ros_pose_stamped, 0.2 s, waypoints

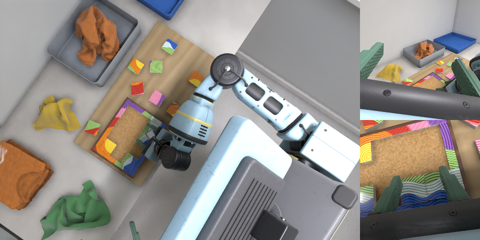R 525 20 72, 69 1 -72, 3 -100 1, 60. L 419 243 400, 79 -61 -7, -61 -75 -25, 110. Base. Camera 417 -47 993, 3 -6 -100, -82 -58 1
right_pose: {position: {x: 0.5249, y: 0.0202, z: 0.0717}, orientation: {x: -0.928, y: -0.013, z: -0.371, w: 0.001}}
right_gripper: {position: 0.0599}
left_pose: {position: {x: 0.4187, y: 0.2428, z: 0.3996}, orientation: {x: 0.655, y: -0.324, z: 0.668, w: 0.137}}
left_gripper: {position: 0.1100}
base: {forward: 0.0000, left: 0.0000, turn_left: 0.000}

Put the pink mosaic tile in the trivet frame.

right_pose: {position: {x: 0.5513, y: -0.0572, z: 0.0726}, orientation: {x: -0.931, y: -0.005, z: -0.365, w: -0.003}}
left_pose: {position: {x: 0.4188, y: 0.2423, z: 0.3997}, orientation: {x: 0.656, y: -0.324, z: 0.668, w: 0.137}}
base: {forward: 0.0003, left: 0.0004, turn_left: 0.000}
